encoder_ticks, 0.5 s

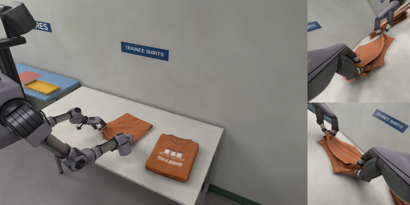R joints 20 0 63 62 -42 -74, 610 -123 839, 37 31 -88, 67 56 48, 1, tips 16 43 122, 21 59 125, 5 59 125, -11 54 122, -30 54 109. L joints 17 -1 66 60 -42 -72, 596 114 836, 37 -31 -88, -67 56 -48, 1, tips 16 -42 122, 21 -58 125, 5 -59 125, -11 -54 122, -29 -54 110. Torso joints 578. Base. Camera -159 -996 1900, 65 54 -53, 64 -77 2
2271,2050,2760,2756,1575,1207,1,16,43,122,21,59,125,5,59,125,-11,54,122,-30,54,109,2238,2037,2802,2733,1572,1226,1,16,-42,122,21,-58,125,5,-59,125,-11,-54,122,-29,-54,110,578,0,0,2048

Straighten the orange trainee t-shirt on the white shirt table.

2275,2025,2813,2623,1551,1332,0,19,66,110,20,42,118,5,50,121,-11,54,122,-30,55,109,2247,2012,2847,2609,1547,1333,0,19,-65,111,20,-41,118,5,-50,121,-11,-53,122,-30,-54,110,578,0,0,2048
